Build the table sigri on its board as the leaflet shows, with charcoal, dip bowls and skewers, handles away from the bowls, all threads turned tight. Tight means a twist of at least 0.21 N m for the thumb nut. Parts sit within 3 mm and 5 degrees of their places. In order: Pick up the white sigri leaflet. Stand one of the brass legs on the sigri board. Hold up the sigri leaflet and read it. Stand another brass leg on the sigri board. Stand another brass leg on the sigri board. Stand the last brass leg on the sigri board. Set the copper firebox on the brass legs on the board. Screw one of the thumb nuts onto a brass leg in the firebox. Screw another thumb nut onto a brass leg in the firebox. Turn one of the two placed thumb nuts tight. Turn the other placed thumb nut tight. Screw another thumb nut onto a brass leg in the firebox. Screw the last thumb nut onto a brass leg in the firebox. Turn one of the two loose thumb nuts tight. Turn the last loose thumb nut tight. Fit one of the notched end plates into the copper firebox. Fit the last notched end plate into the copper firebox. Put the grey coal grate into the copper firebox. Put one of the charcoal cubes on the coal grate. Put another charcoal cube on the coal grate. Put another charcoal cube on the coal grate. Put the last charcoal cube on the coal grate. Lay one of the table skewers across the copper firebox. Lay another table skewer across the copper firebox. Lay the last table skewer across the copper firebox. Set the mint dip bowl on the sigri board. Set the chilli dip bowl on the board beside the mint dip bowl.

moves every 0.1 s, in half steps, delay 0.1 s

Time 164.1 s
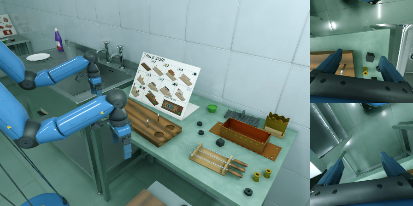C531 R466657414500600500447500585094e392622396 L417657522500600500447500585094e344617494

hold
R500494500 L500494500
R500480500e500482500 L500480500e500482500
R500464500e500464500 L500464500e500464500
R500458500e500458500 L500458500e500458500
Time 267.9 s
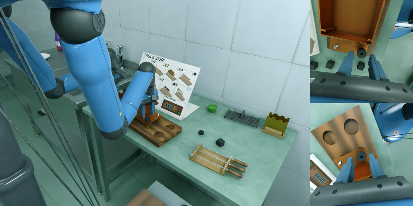C531 R490653471500600500415500447039e464614398 L440653521500600500431500428039e389612463

hold
hold
hold
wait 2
R499514498 L498514500
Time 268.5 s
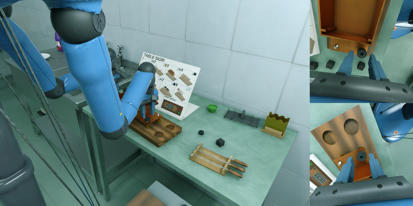C531 R490653471500600500415500447039e464614398 L440653521500600500431500428039e389612463

R499528498 L499530498
R500532500 L499534498
R500528500 L500528500
R500516500500500498500 L500516500
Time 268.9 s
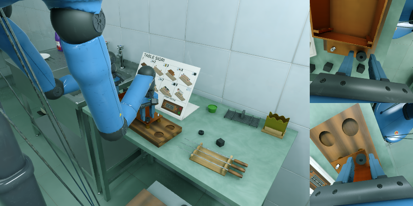C531 R490658470499600500415500447039e464615397 L440659521500600500431500428039e388612462

hold
L498500500
R498500500500500500476 L498500500500498500476
hold
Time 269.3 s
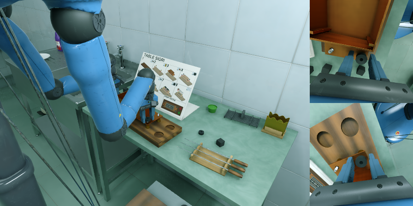C531 R490660471500600500415500448039e463615396 L440661521500600500431500427039e388612461

hold
hold
hold
R499498498
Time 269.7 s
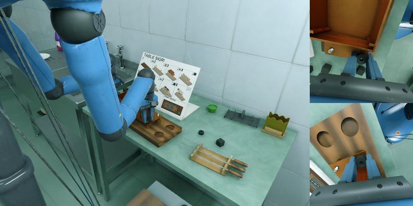C531 R490661471500600500415500448027e463615396 L440661521500600500432500427026e388612461

hold
hold
R499498498500538500500 L500500500500546500500
R499498498500578500500 L500500500500592500500
R499498498500590502500 L500500500500604500500
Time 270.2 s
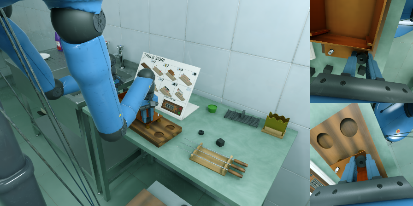C531 R490661471501600500409501458026e463615396 L440661521500600500422500438026e388612461

R499498498500590500500 L500500500500604500500
R499498498500590500500 L500500500500606500500
R499498498500592500500 L500500500500606500500
R499498498500592500500 L500500500500604500500
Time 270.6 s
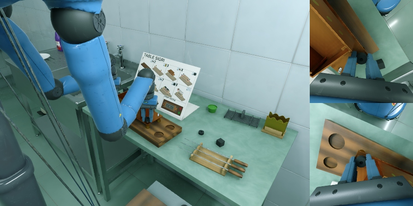C531 R490661471500600500403500525026e463615396 L440661521500600500401500514026e387612461

R499498498500592500500 L500500500500606500500
R499498498500592500500 L500500500500606502500
R499498498500592500500 L500500500500606500500
R499498498500592500500 L500500500502606500500
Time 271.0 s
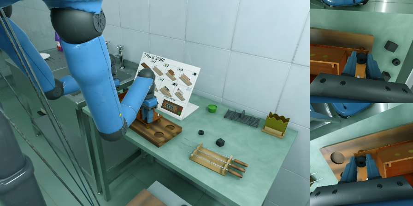C531 R490661471500600500442500582026e463615396 L440661521500600500442501582026e388612462

R499498498500592500500 L500500500502604500500
R499498498500592500500 L500500500500604500500
R499498498500592500500 L500500500500606500500
R499498498500590500500 L500500500502606500500
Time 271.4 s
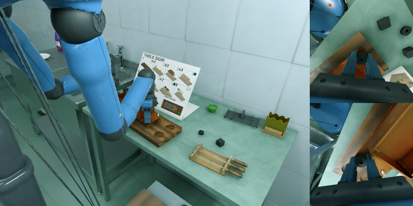C531 R490661471500600500509500600026e463615396 L440661521500600499519501598026e388612462

R498498500500590500500 L500500500502606500500
R498498500500592500500 L500500500500606500500
R498498500500592500500 L500500500500604500500
R498498500500592500500 L500500500500604500500
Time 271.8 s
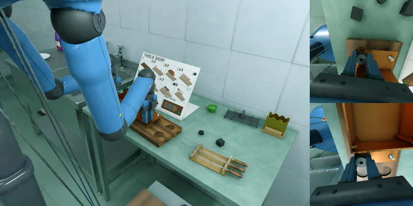C531 R490661471500600500571500571026e463615396 L440661521500600499585501553026e388612462

R498498500500592500500 L500500500500606500500
R498498500500590500500 L500500500500606500500
R498498500500584500510 L500500500500598500510
R498498500500552500509 L500500500500560500509
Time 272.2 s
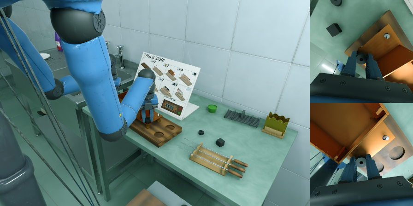C531 R490661471500600500600500509026e463615396 L440661521500600500597500475026e388612462

R498498500500518500500 L500500500500520500500
hold
hold
hold
